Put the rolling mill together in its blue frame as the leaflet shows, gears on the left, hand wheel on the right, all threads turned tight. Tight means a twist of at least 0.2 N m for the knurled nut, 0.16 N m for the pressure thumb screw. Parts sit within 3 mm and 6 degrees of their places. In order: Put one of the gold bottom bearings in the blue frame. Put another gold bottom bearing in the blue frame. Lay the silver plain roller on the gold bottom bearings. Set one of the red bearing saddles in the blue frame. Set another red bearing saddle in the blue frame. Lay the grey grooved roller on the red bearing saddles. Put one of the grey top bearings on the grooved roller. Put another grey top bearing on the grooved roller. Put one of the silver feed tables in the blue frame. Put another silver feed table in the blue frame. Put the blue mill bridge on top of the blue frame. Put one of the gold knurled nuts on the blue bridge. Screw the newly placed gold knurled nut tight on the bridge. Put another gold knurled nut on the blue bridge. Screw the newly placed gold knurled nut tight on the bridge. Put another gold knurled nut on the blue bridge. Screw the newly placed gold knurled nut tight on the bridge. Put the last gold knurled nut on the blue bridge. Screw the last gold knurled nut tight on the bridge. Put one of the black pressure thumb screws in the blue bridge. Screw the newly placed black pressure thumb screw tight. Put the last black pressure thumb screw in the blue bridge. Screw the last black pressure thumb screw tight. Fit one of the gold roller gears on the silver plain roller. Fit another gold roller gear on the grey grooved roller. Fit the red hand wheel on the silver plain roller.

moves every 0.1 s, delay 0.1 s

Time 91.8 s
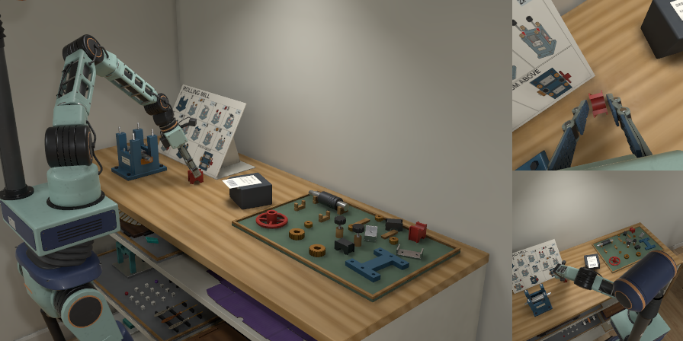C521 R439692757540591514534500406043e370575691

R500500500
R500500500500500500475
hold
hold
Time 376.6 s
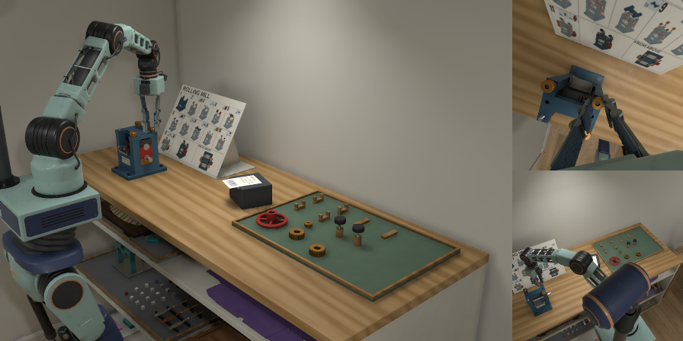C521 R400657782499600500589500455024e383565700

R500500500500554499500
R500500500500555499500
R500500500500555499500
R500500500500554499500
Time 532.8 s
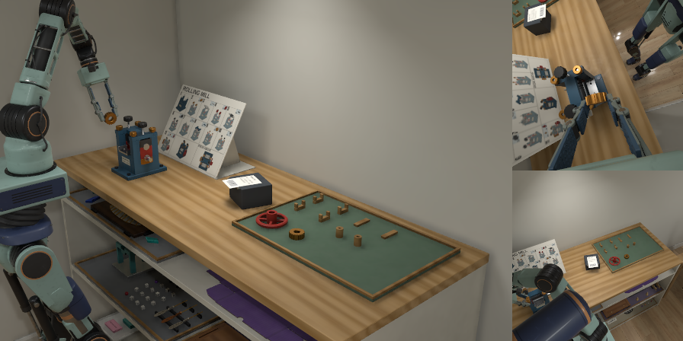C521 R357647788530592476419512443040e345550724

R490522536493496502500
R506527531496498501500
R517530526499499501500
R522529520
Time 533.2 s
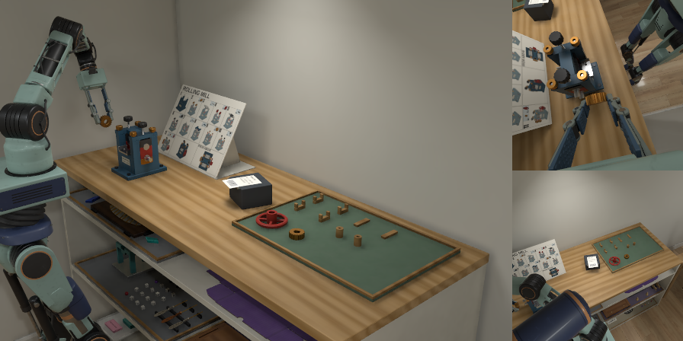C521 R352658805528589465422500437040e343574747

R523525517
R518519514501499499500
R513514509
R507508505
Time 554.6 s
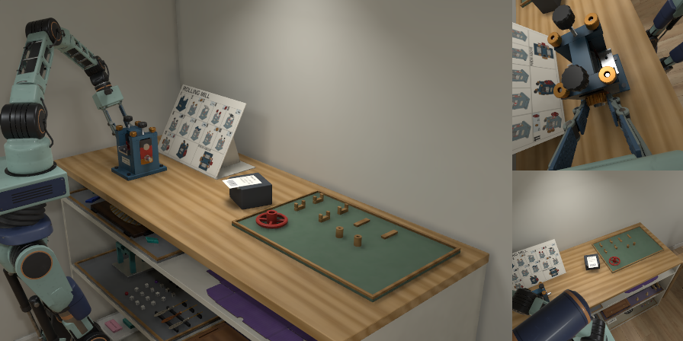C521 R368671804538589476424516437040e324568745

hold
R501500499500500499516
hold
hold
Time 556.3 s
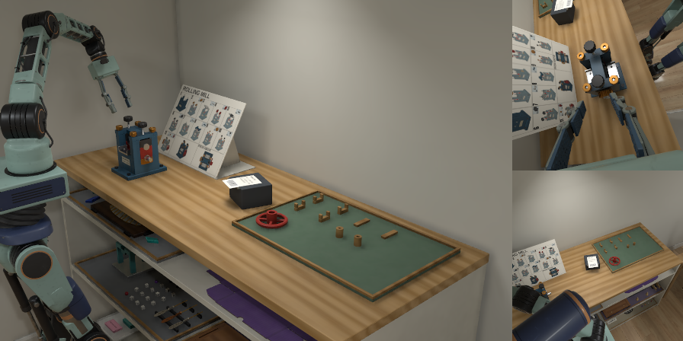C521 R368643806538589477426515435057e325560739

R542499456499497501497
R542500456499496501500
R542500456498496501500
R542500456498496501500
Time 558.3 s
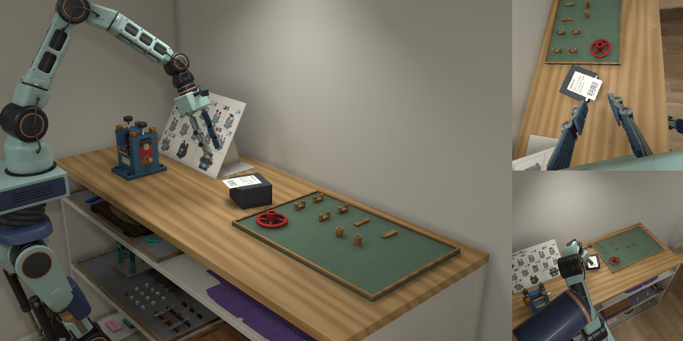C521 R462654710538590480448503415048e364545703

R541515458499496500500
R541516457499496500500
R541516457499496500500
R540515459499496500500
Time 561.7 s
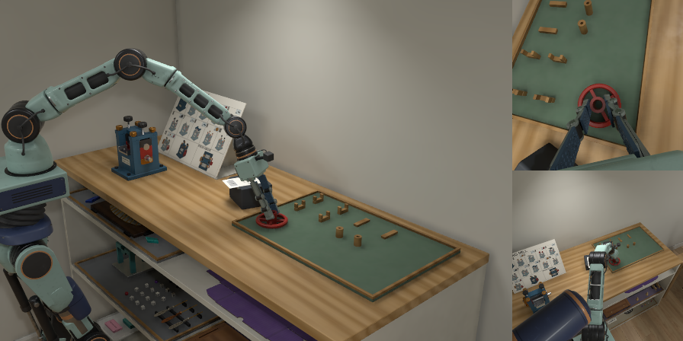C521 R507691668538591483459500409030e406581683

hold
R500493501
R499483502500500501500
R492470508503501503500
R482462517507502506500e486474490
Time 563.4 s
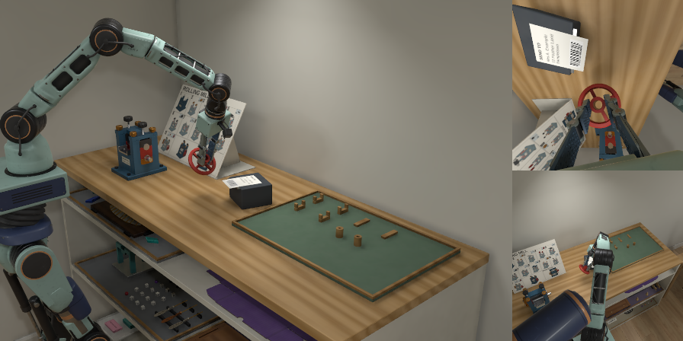C521 R453664716477589539435515426030e393560674

R454518540513504518500
R456521538513504518500
R456525538512504518500
R458525536511503517500e520528495
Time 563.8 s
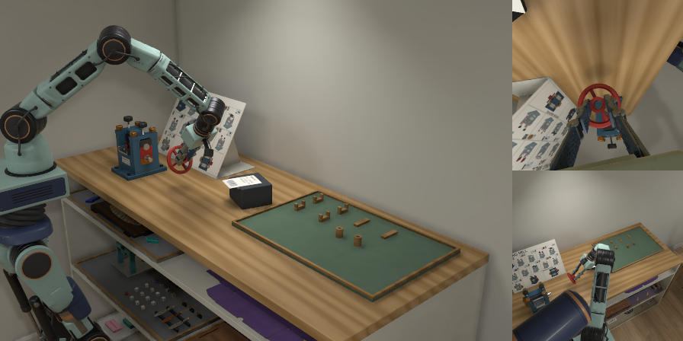C521 R430673736456568558426509433030e399568673

R458525536511502517500
R461523534510502516500
R465519531508502513500
R471513526505502509500
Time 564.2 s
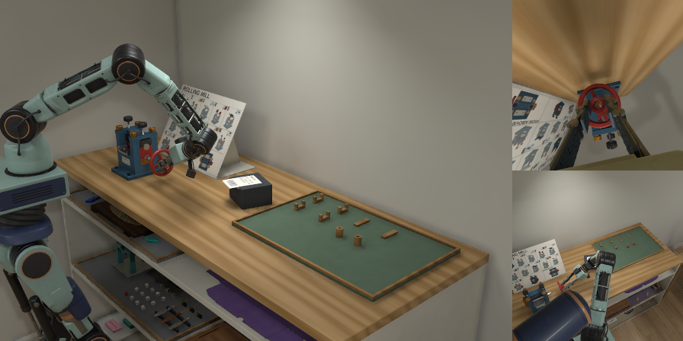C521 R413684751444547568423501436030e407582673

R480506520503501505500
R486502514
R492500509
R496500505
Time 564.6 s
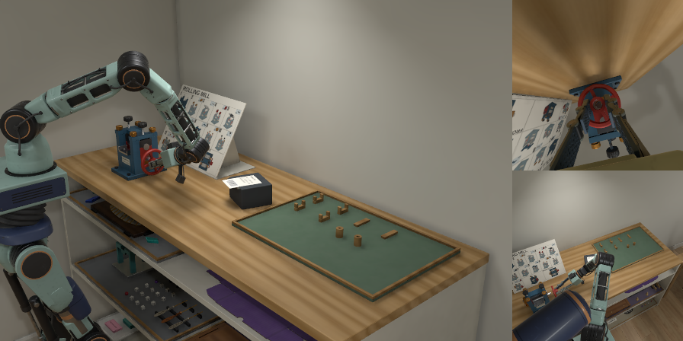C521 R407685757442543570423499437030e409585675

hold
R500500500
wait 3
R499499503501499500500
R497498506
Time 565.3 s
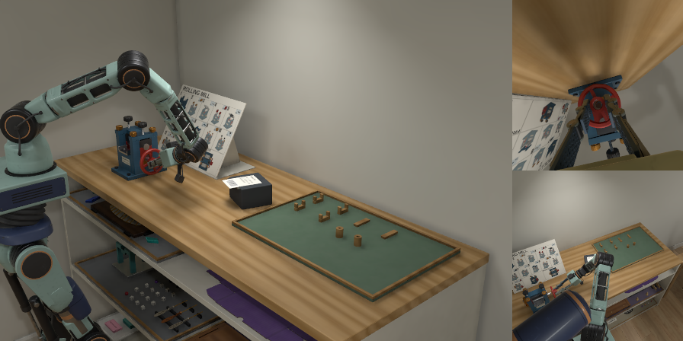C521 R406685758442543570423499436030e408585675

R495498508501499500500
R494499508
R492500509
R491500510
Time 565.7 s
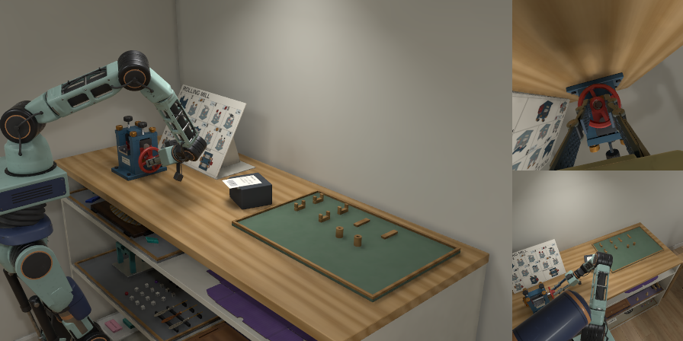C521 R404685762442542570424500436030e408585677

R493499508
R495499505
R498499503
hold
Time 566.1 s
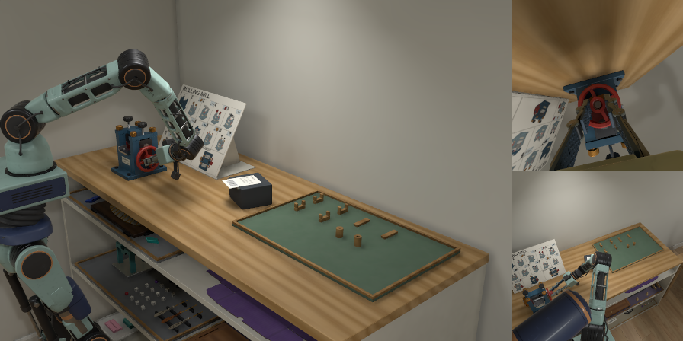C521 R402685765442542570423500436030e408584678

hold
hold
R499500501500500500511
hold
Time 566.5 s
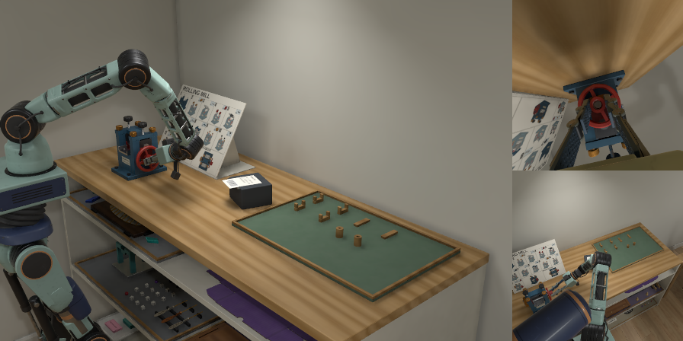C521 R402685765442542569424500436030e408584679

hold
hold
R501500498
R504498495
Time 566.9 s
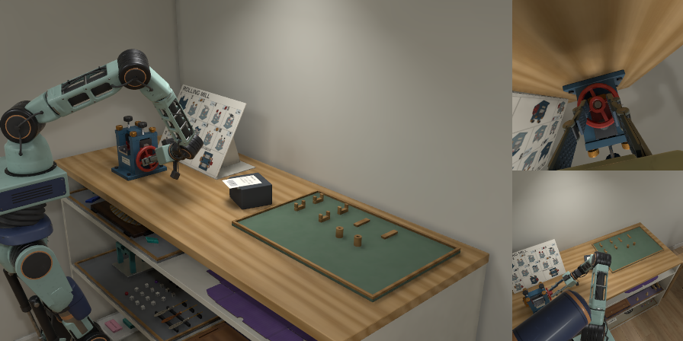C521 R401685765442542569424500436042e408584679

R509494491
R515486484
R518478479
R519470478
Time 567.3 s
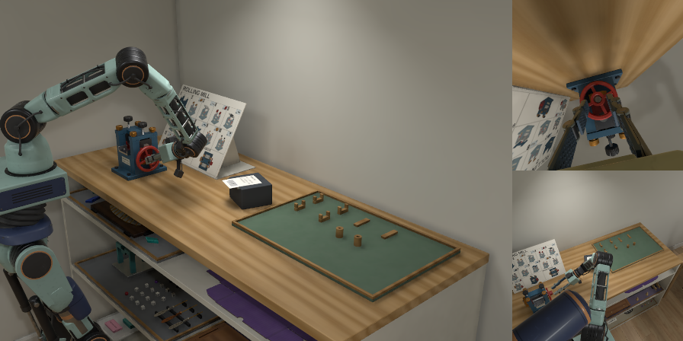C521 R407679759442542570423500436042e407581675

R518466480
R515469483
R511475487
R507483492
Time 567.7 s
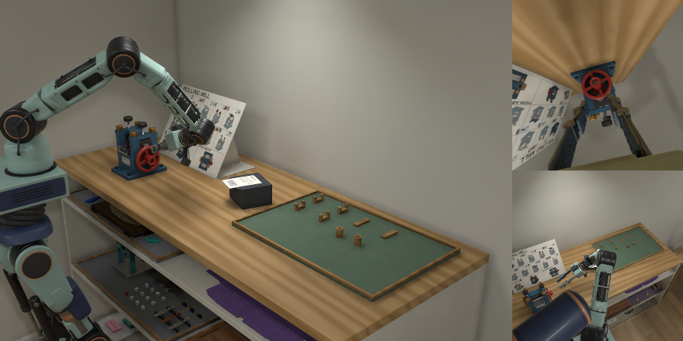C521 R414666751442543569423500436042e402573671

R504490495
R502496498500500501500
hold
hold
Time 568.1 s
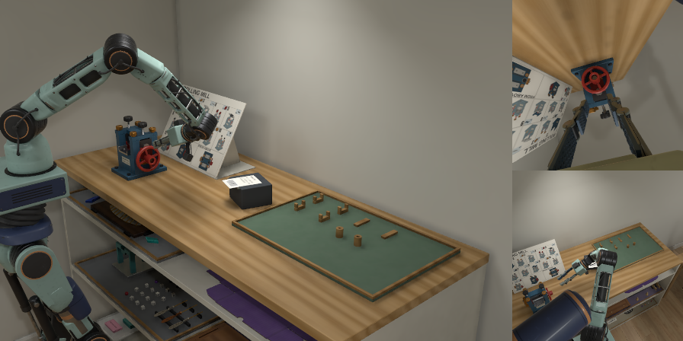C521 R415663750442542569423500436042e402572671

R500500500
hold
hold
hold
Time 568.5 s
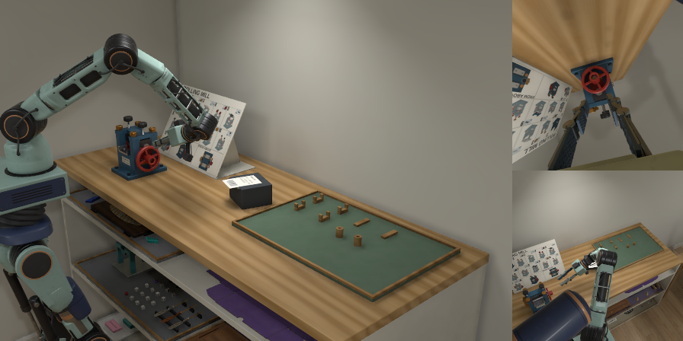C521 R415663750441542569423500436042e402572671

hold
hold
hold
hold
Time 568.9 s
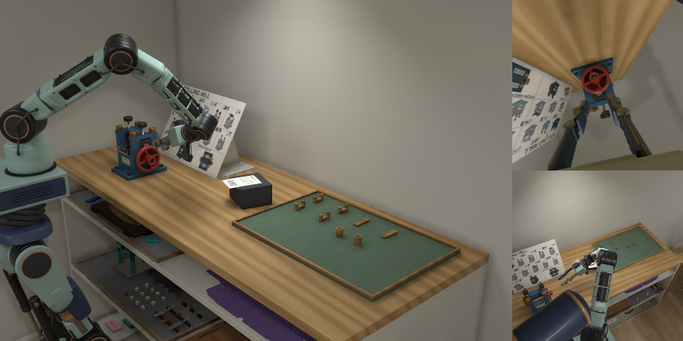C521 R415663750441542569423500436042e402572671

done
